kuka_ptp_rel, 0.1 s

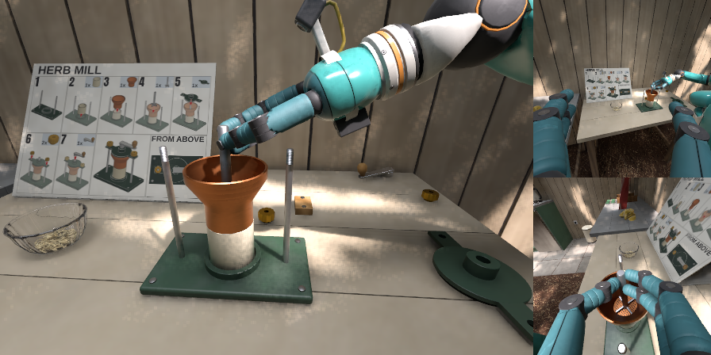R joints 29 68 -20 131 82 -38 82, 430 -119 175, 44 79 -43, 86 -50 -5, 3, tips 0 -11 144, 12 11 146, -12 8 146. L joints 13 44 82 117 -55 104 -109, 247 440 376, 68 -72 -11, -73 -69 0, 126, tips 0 75 145, 12 -74 147, -12 -74 147. Torso joints 468. Base. Head -26 23. Camera 191 -41 234, 83 -41 -39, -44 -90 0

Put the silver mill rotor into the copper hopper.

R: GRIP(0.0)
